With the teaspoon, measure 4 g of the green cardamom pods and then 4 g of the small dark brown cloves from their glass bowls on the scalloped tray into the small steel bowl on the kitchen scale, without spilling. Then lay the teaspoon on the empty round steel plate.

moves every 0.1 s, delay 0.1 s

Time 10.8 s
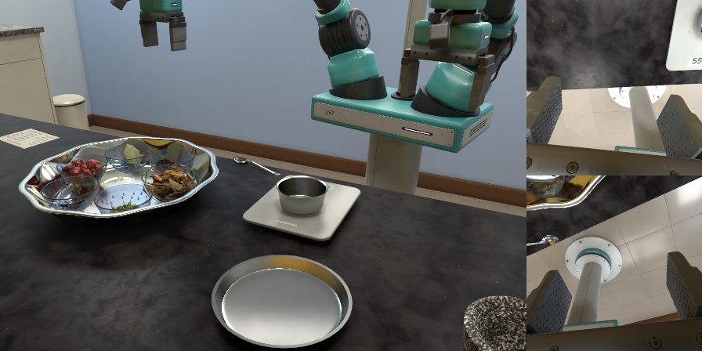C524 R444539523500600500425500566094 L569544418500600500425500566094

hold
R502500501499498500500 L498501503500499500500
R505501502497496500489 L494503507500496500494
R512501504494490500500 L485506516500490500500
R520502506490483501484 L474511526500483500494
R526502509486478501500 L466514536500478500500
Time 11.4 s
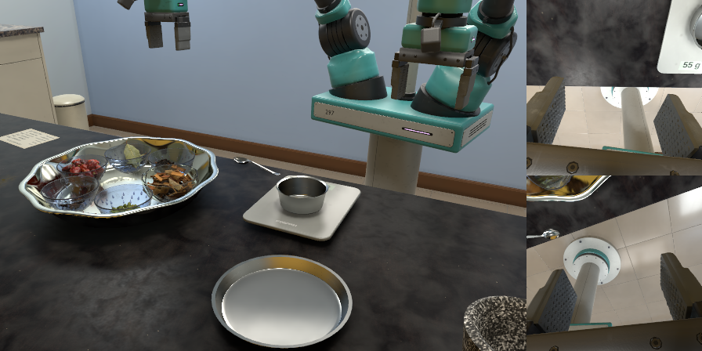C524 R448539524500600493418504557079 L565546423500600500418500557084

R529503510484475501489 L462517540500476500494
R531503511484474501500 L461517542500474500500
R532503511484473501489 L460518542501474500493
R532502512484473501500 L460517542501474500500
R531502512484474501500 L461517541500474500500
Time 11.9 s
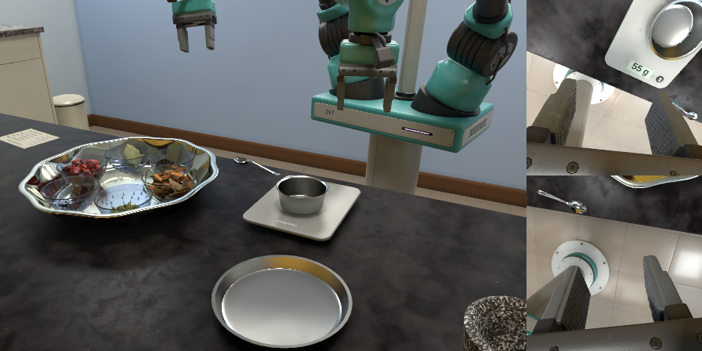C524 R464541530508594466401512509053 L543555445500600500401500514069

R530502512484475500490 L462516540500475500494
R531503512484474500500 L462516541500475500500
R531502511485474500489 L461517541500474501495
R530502511486476500500 L461517541500474501500
R525502509488480500500 L460517542500474500493
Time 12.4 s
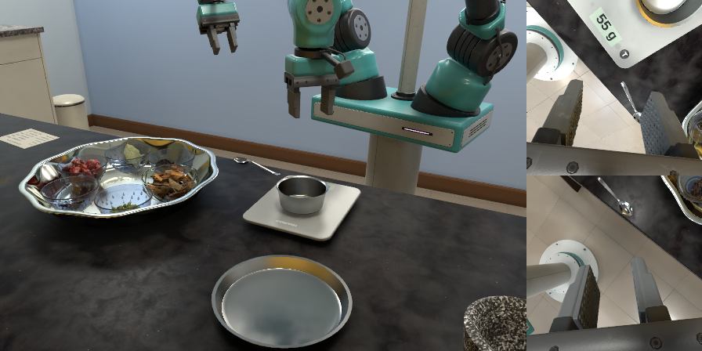C524 R481542536527581448408505461033 L523564467500600500406500467058

R516501506492487500500 L460517542500474500500
R508500503496493500500 L461518541500474500494
R503500502498497500500 L463519539500476500500
L469523533500479501500
L478529523500485501500
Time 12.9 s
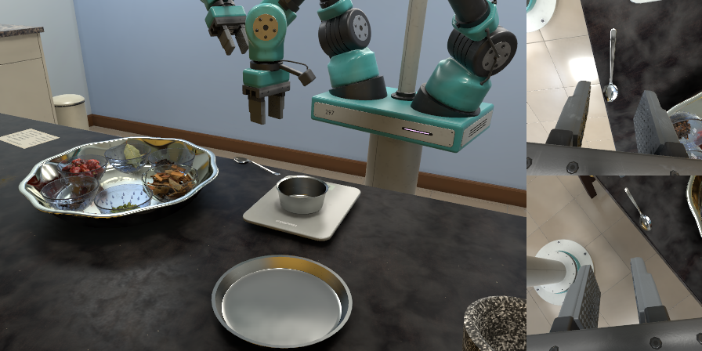C524 R487543539535576445416499445033 L502574490501600500431500428045

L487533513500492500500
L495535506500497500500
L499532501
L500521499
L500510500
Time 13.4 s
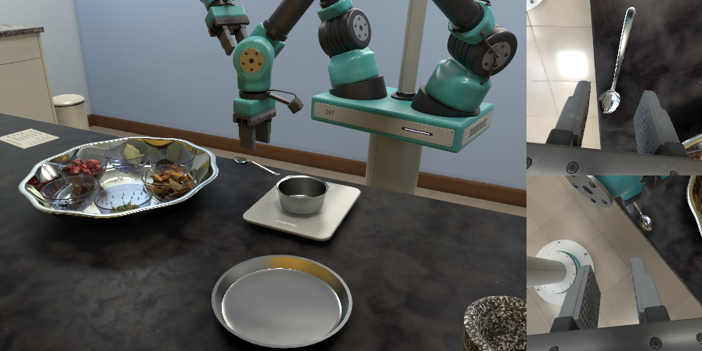C524 R487543539536576445416500445033 L497591495500600500440500420045

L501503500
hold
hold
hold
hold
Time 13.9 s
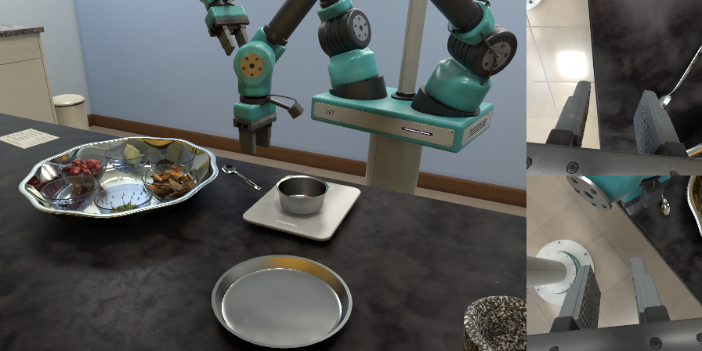C524 R487543539536576445416500445033 L497593495500600500440500420045

L498500497500501500500
L496500492500503500490
L493501483500506500500
L490501475500510500486
L487502471500512500500
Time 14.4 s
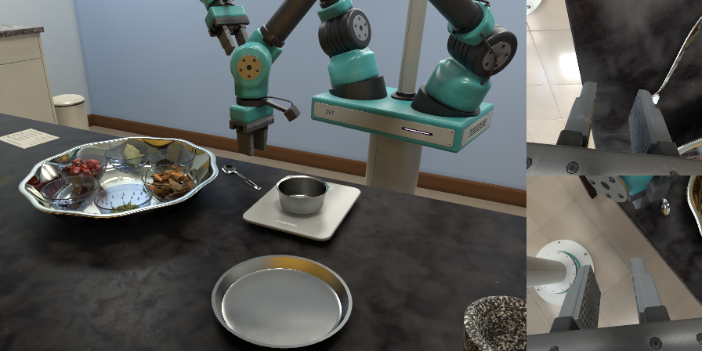C524 R487543539536576445416500445033 L495593491500600500436500423035

L487504471500511500500
L490510477500508500500
L493514484500505501500
L496517491500503500500
L498516496
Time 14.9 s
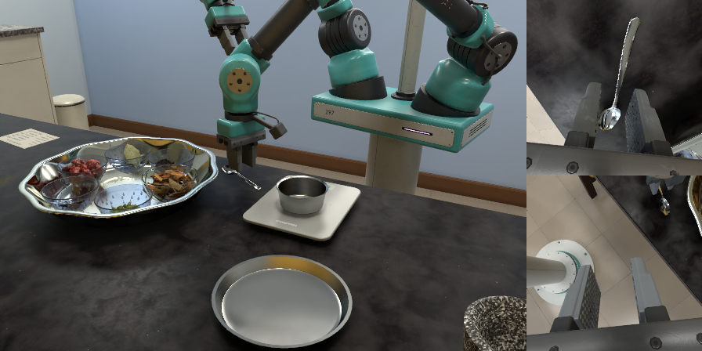C524 R487543539536576445416500445033 L489598477500600500423500436028

L499512499
L500506499
L500503499
hold
hold
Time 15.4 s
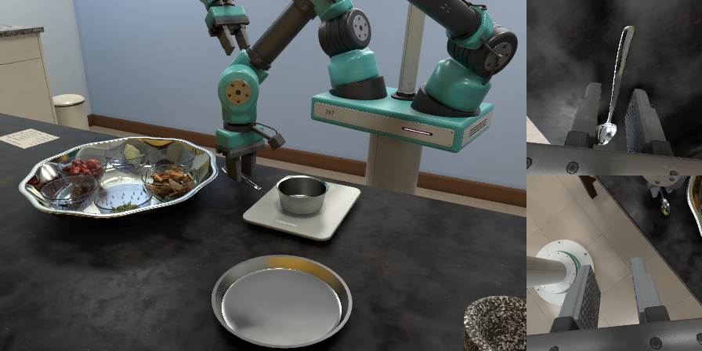C524 R487543539536576445416500445033 L489602476500600500423500436028

hold
L499504501500499500492
L499507501500499500472
hold
L500501500
hold
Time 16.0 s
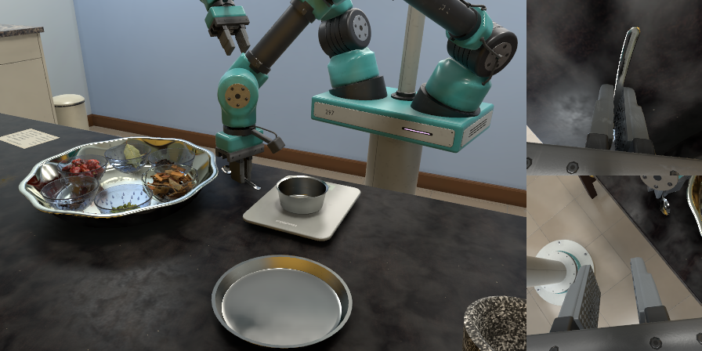C524 R487543539536576445416500445033 L489604477500600500424500435006

hold
hold
L500495500
L500488500500501500500
L501477500500504500500
L502468500500509500500
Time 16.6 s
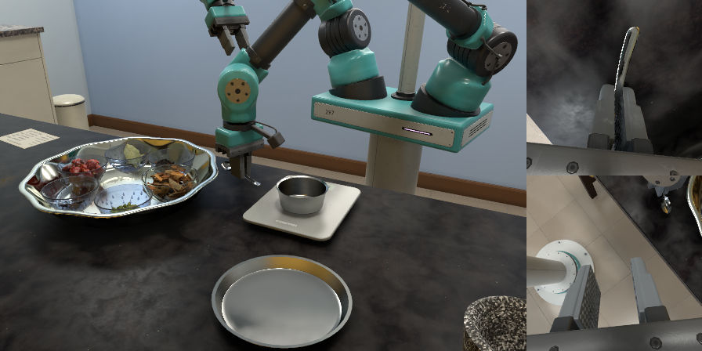C524 R487543539536576445416500445033 L489600477500600500423500437005

L504465499499521500500
L506467498498532500500
L507470497498538499500
L508471497498541499500
L508474497498543500500
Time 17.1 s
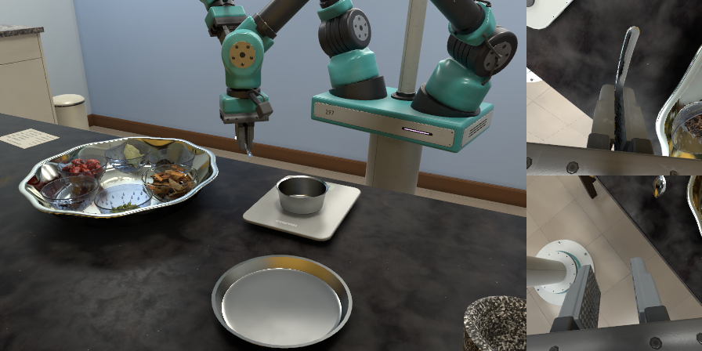C524 R487543539536576445416500445033 L492583476500600497401499484005

L508477497498543501500
L508483497497543502500
R500500499 L507488497496542503500
R501500495 L507491497495542504500
R502500489 L507492498495542505500
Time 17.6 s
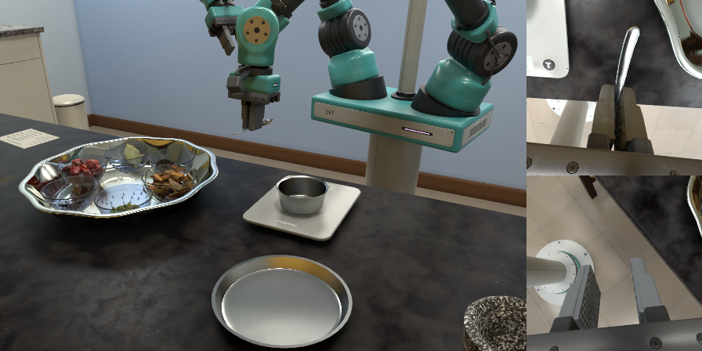C524 R487543538536576445416500445033 L496573474493599493420498560005

R503500477 L507492498496542506500
R505500466 L507493498496542506500
R506500461 L506494498498538506500
R506500461 L505494499499534506500
R506500463 L505495500500531506500
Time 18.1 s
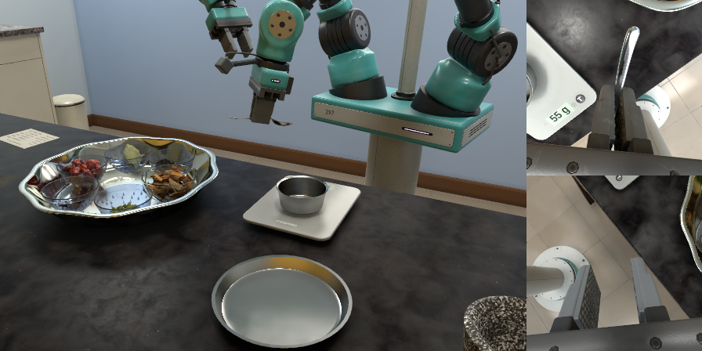C524 R490543523536576445416500445033 L499569473477597498483498598005

R506500465 L505494501502530507500
R505500467 L504494501503528507500
R505500467 L504495501503528507500
R505501467 L505495501503529508500
R505501466 L505494501504530508500
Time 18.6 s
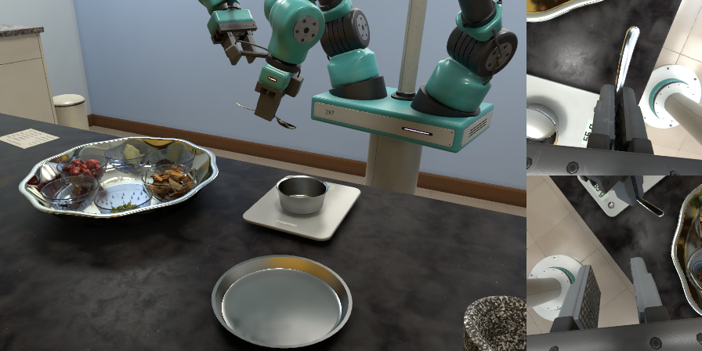C524 R492543504536576445416500445033 L502566474468593517537496593005

R506504468 L506493501504532508500
R508509470 L507493500504534509500
R509512476 L506495501503528507500
R508515482 L504497500502519505500
R506513489 L502498500501510503500
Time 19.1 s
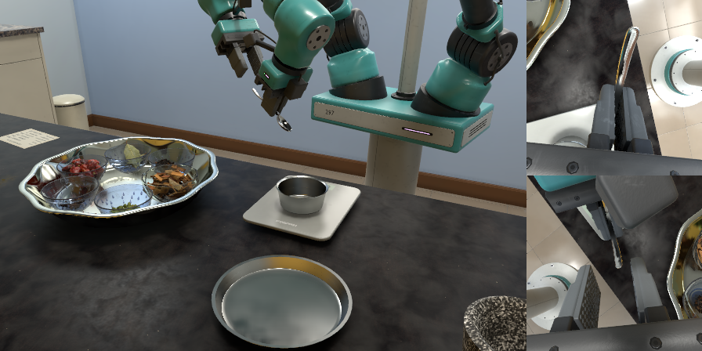C524 R496547488536576445416500445033 L505563474471587540580499560005

R504509493
R502504497 L500500500500501500500
L500500500
hold
hold
R501500500499499501500
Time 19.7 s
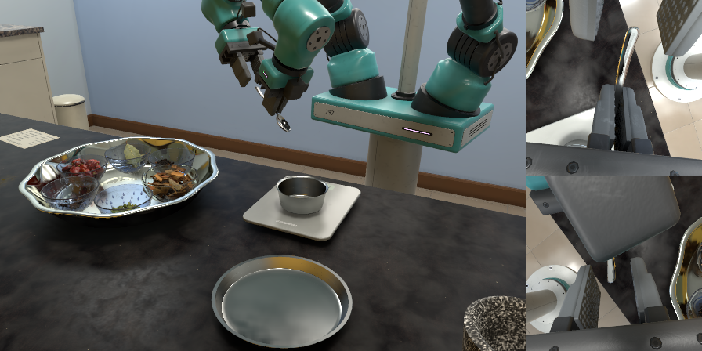C524 R498550486536576445416500445033 L506563474472586542583500555005

R502501499498498503500
R504503497496496507500
R506505496493495511497
R508508495493496511500
R508509493494496509490
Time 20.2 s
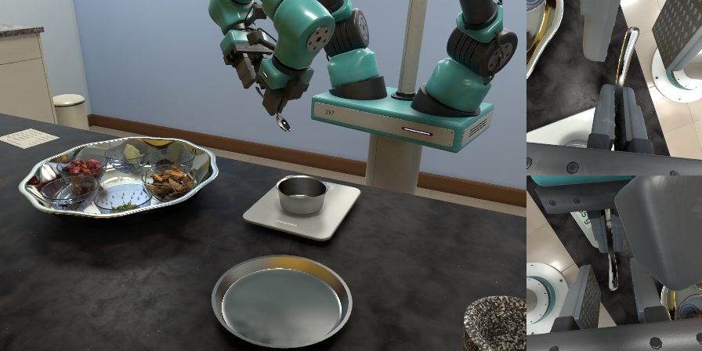C524 R500552485530575441421485441030 L506563474472586542583500555005

R507510492496497506500
R504510492
R503507494
R502504496
hold
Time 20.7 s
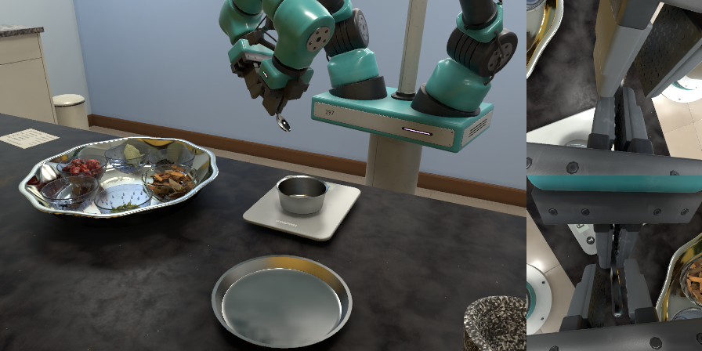C524 R503556481526574439424477439022 L506563474472586542583500555005

hold
R499500500500500501478
hold
hold
hold
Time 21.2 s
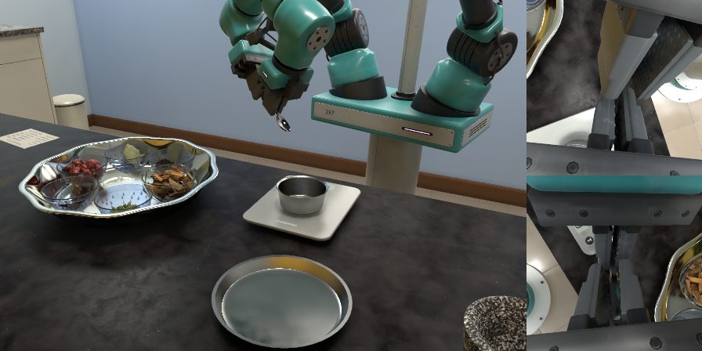C524 R503557480526575439424476439010 L506563474472586542583500555005

R500500500
hold
hold
hold
L500500500500500500531
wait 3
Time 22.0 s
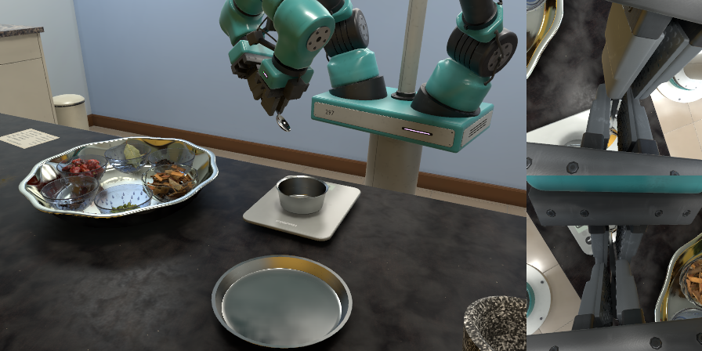C524 R503557480526575439424476439008 L506563474472586542583500555016

hold
hold
L501498499
L502494497
L506487492
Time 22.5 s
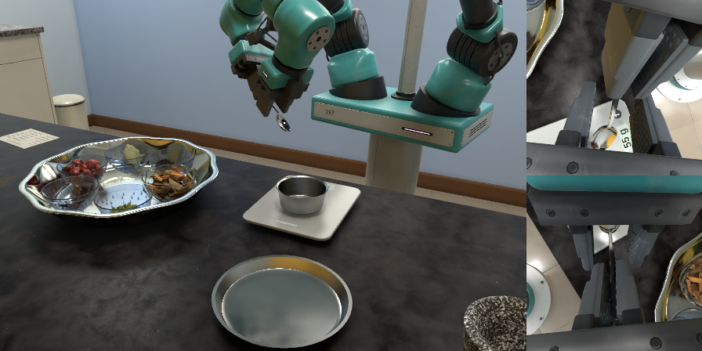C524 R503557480526575439424476439008 L506562474472586542583500555036

L511480486
L519478477499498499507
L528483468498496498500
R499499499501501499500 L537489461497494497515
R497498498502504499500 L542494457497494497500
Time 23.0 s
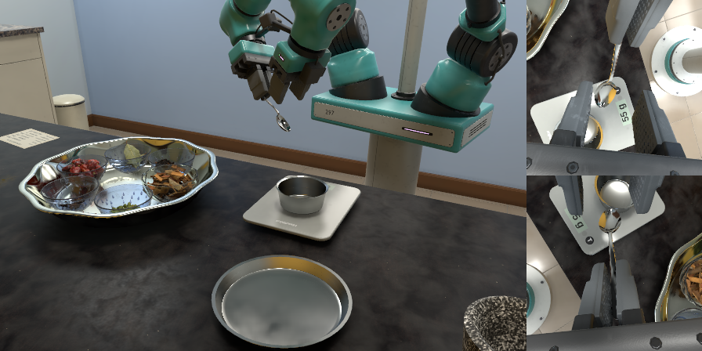C524 R503557480526575439424476439008 L514553463472587540582500558043

R494495496504508499500 L541496458498494497508
R491491494507513499500 L536498463498494497500
R489489492509516498500 L532498467497495498509
R488489490509516498500 L530498469497495498500
R488489488509517498500 L527498471498496498500
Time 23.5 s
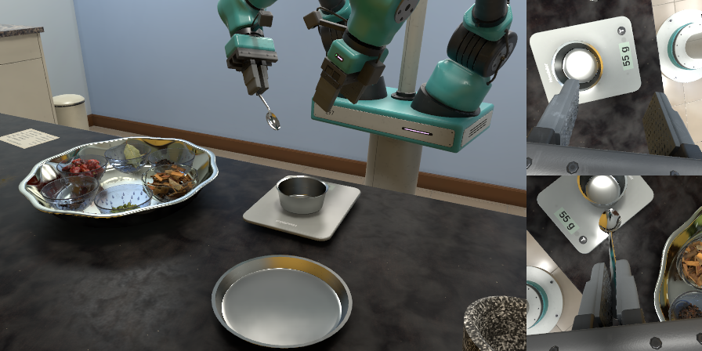C524 R499554478517580443414484452008 L535551442472590532575499567068

R488489488510517498500 L526498473498496498500
R486488486510518498500 L528499471498495498508
R482485482512522497500 L535498465498494497500
R479483477515526497500 L541497458497494497509
R477484474515528497500 L544496455497493497500
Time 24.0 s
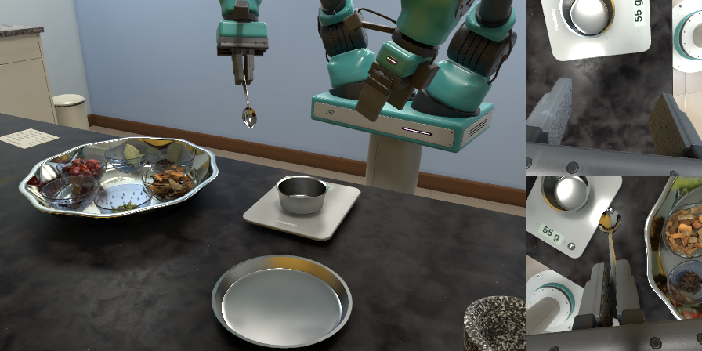C524 R492548472506589454403494477008 L549550428473592527569499572077

R476489473513529497500 L544497455497493497508
R475499475508529498500 L540497458497494497500
R474509476504529499500 L535498464497495498500
R474518477500529501500 L524499476498496498500
R474523477497529502500 L513499487
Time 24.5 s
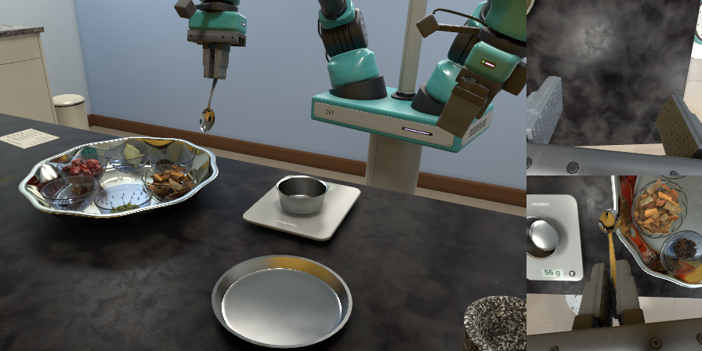C524 R479543458492597476404499529008 L572548404475595519560500580093

R473525476496529503500 L504499495499499499500
R473525476496529502500 L501500499
R474524476495529501500 L500500500500500500500
R477521478493529500500
R485517483489527497500
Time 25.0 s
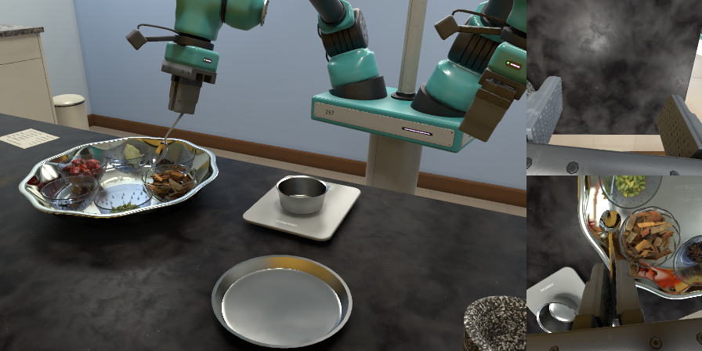C524 R463556444476595481438500578008 L577548399476596517557500582093

R491513488486527494500
R494510492484527493500
R497509493483526492500
R498508494482526492500
R498508494483526492500
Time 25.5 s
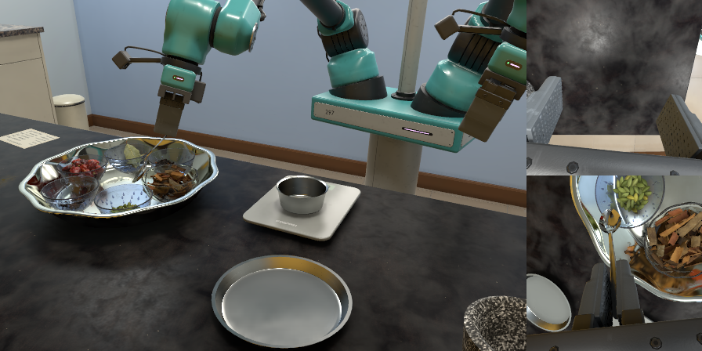C524 R458563437474592470485527595008 L577548399476596517557500582093

R497508494483527492500
R496507494483526492500
R496507494484524493500
R497505495486520494500
R499504497490514496500
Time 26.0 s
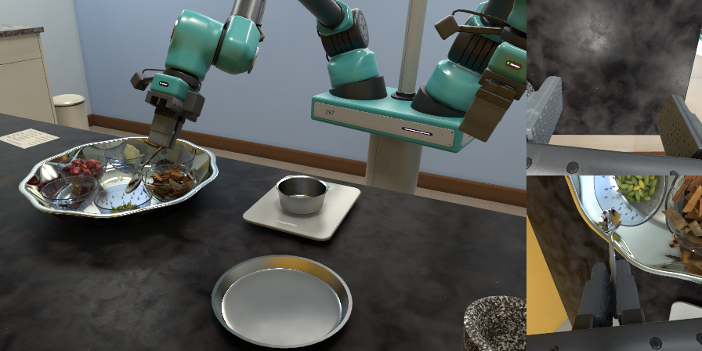C524 R456568434468584457534553578008 L577548399476596517557500582093

R499502498494508497500
hold
hold
R500504501
R500509502
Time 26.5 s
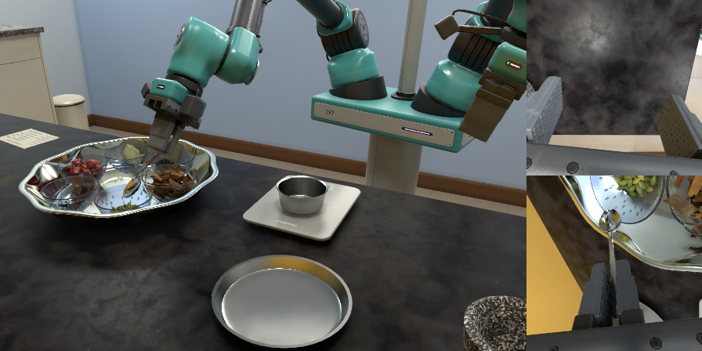C524 R456569433466581453547558566008 L577548399476596517557500582093

R500517503
R500522503500500501500
R500523502
R500518502499500501500
R499515504501498502500
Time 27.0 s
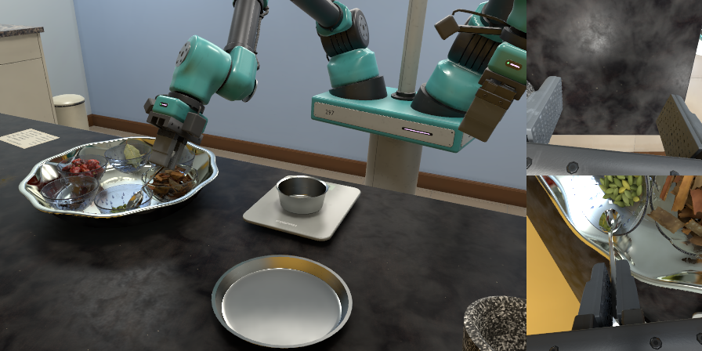C524 R456578434465581453546559566008 L577548399476596517557500582093

R497511504503495504500
R496507504508489505500
R496505505513484506500
R497504505513485507500
R497505506510488508500
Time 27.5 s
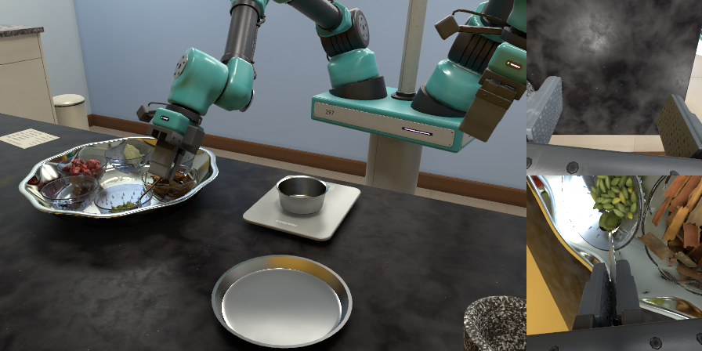C524 R454583436466583456531554578008 L577548399476596517557500582093

R495505509507491506500
R493504510506493504500
R494503508510490505500
R496503506514485507500
R498503505517482508500
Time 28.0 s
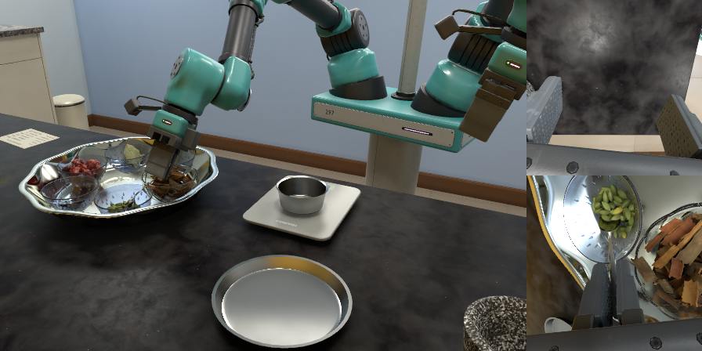C524 R451584440463584461510545589008 L577548399476596517557500582093

R499502505519481509500
R500503505518481510500
R499503506517482511500
R498502507513486512500
R498500507508491511500
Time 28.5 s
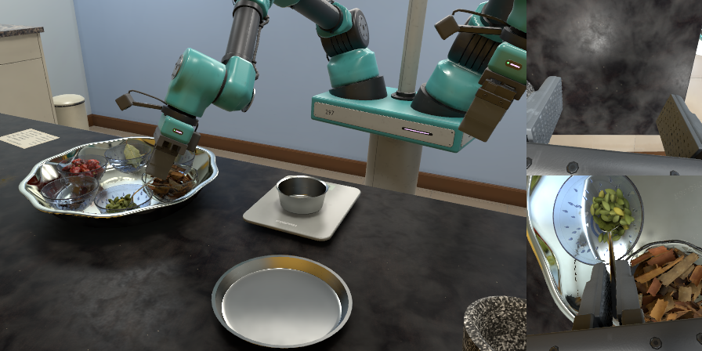C524 R450585443458587476469511594008 L577548399476596517557500582093

R497498508502496511500
R498498508497498512500
R500498506495499512500
R503498503495500511500
R505496500494500511500
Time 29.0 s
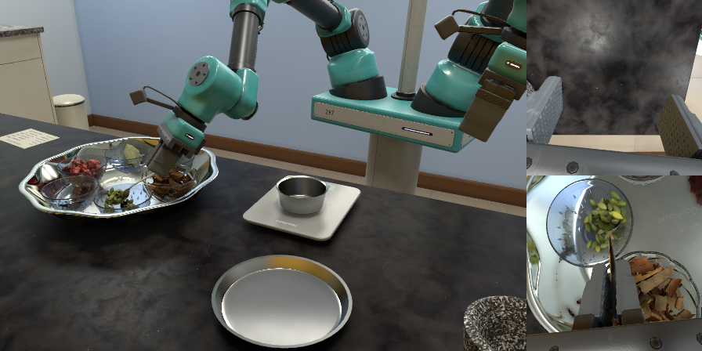C524 R449585447443579476460499592008 L577548399476596517557500582093

R506494498495500511500
R508492495495500510500
R509490493496500509500
R508488493496500510500
R508487494495500511500
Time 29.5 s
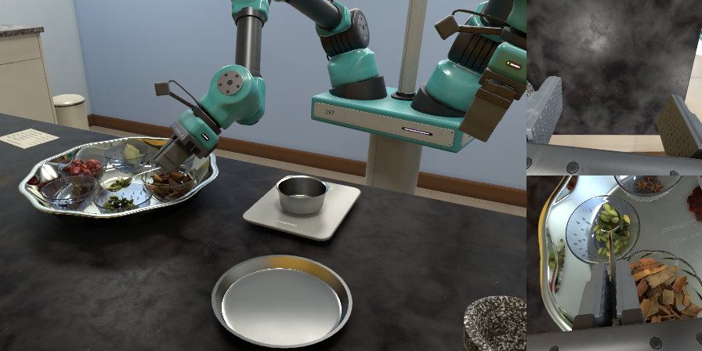C524 R453581446429563469460500592008 L577548399476596517557500582093

R511487496495500511500
R516489497496500509500
R527493499497500506500
R537498501498500504500
R545500502
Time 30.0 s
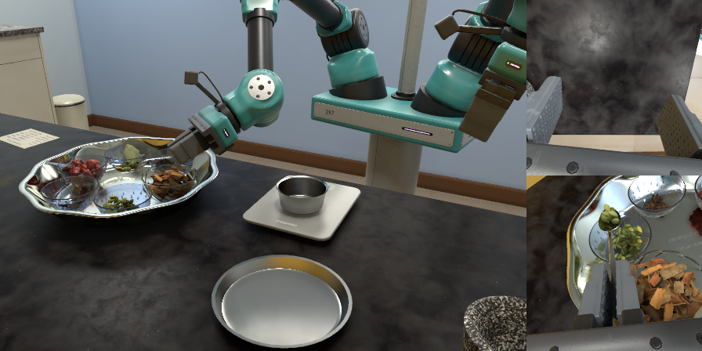C524 R462575443419546465460500592008 L577548399476596517557500582093

R548501502500500501500
R548501503500500501500
R547502503500500501500
R548502503500500501500
R548502502
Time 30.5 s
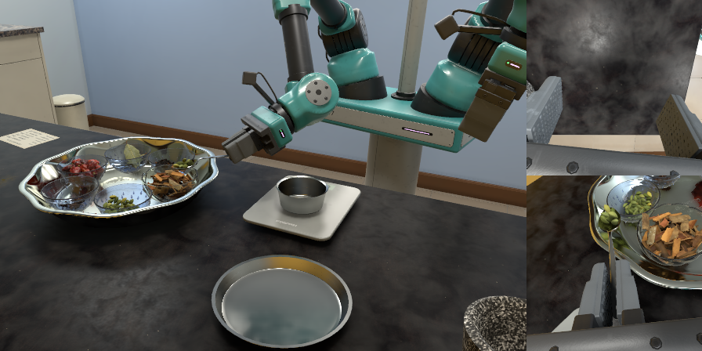C524 R487575445417543464460500592008 L577548399476596517557500582093

R548502502500500501500
R547502503499500501500
R548502503499500501500
R548502503
R547502503500501501500
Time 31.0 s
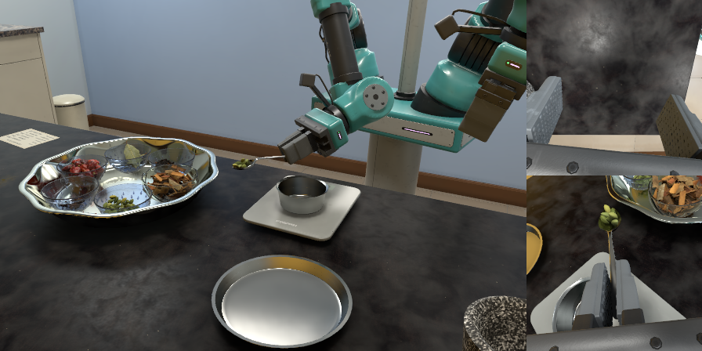C524 R513576446417541463460500592008 L577548399476596517557500582093

R548502503500500501500
R547502502500500501500
R543501502499500501500
R533500502
R519501501
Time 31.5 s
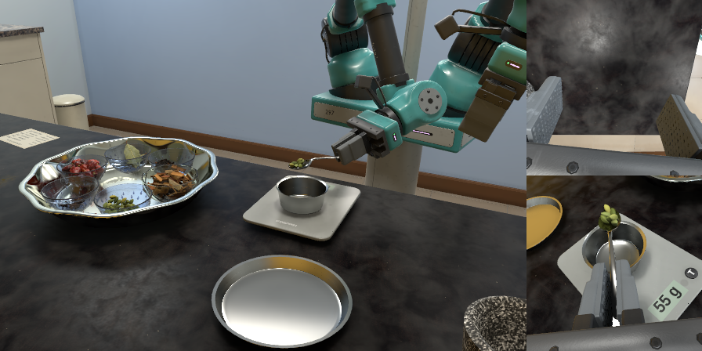C524 R538577448416539463460500592008 L577548399476596517557500582093

R509501500
hold
hold
hold
hold
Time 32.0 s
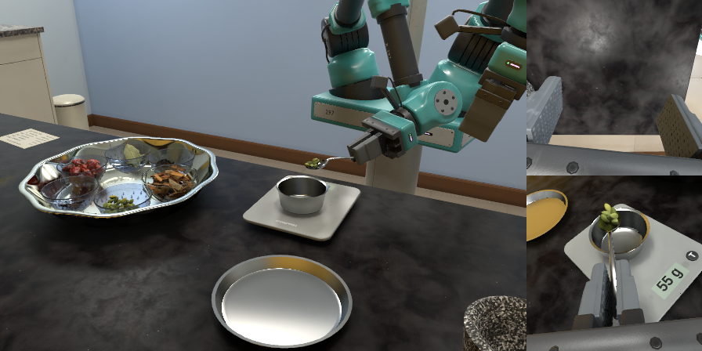C524 R544577448416539463460500592008 L577548399476596517557500582093

hold
R500500500501500498500
R500500500502500495500
R499500499505500490500
R497500499508500484500
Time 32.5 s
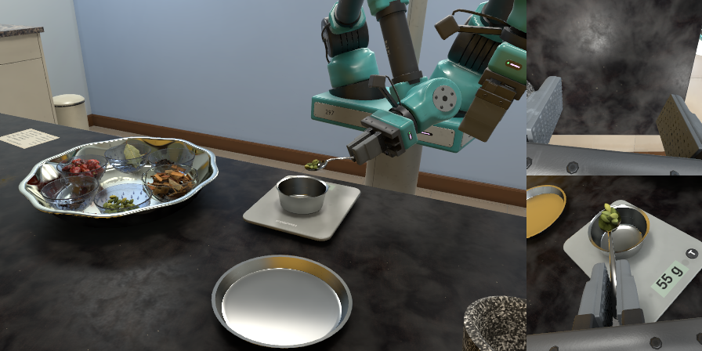C524 R544578448418545464460500592008 L577548399476596517557500582093

R495498498509500479500
R493495497510500477500
R491492496511500477500
R489490496511500476500
R488489495510500476500
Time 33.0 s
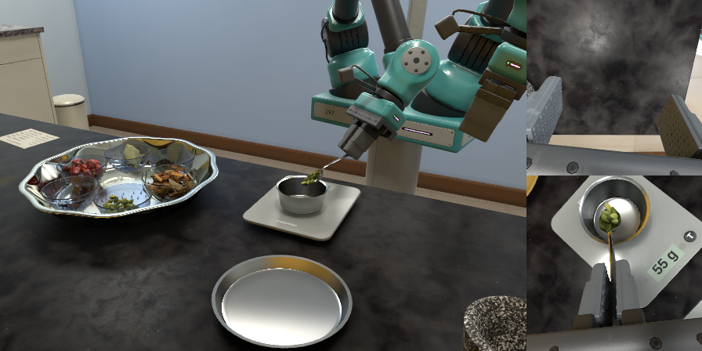C524 R540575446443579476460499592008 L577548399476596517557500582093

R486488494510501477500
R485490494510501478500
R485490494510500478500
R485491494510500478500
R484493494510500478500
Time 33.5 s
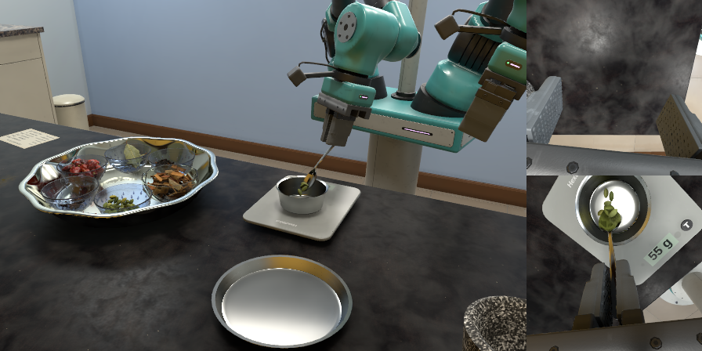C524 R533570443478597490461500592008 L577548399476596517557500582093

R484494493510499478500
R485496494509499480500
R489498496506500486500
R494499497503500492500
R500498500501500499500
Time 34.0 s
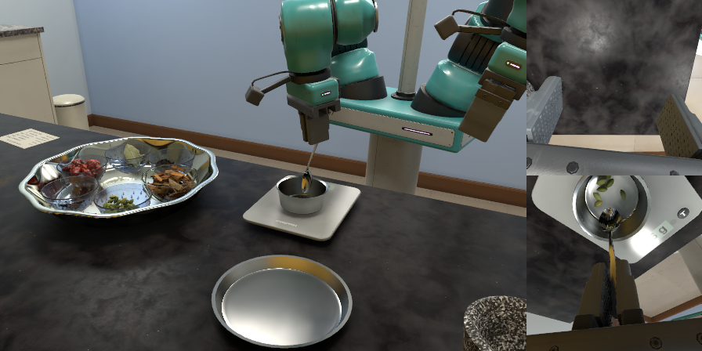C524 R525567440516599507460500592008 L577548399476596517557500582093

R504497502498500505500
R510492504494500514500
R515489507491500522500
R517488509489501526500
R512491508488501525500
